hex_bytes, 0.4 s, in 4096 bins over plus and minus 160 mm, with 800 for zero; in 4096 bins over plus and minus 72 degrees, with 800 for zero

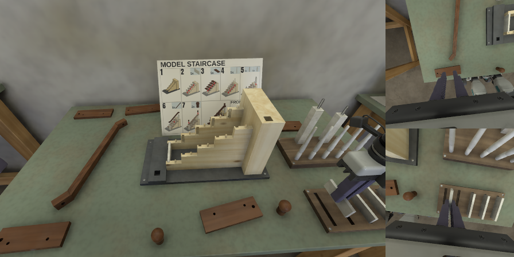R 398 447 223, 0 100 0, 100 0 6, 7. L -404 283 204, 1 100 0, 100 -1 8, 22. Base. Head -5 42. Camera 1236, 0 67 74, 100 0 0

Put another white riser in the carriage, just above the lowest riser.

91D3454FC800800800FFF800800800800800800D42800800800800800
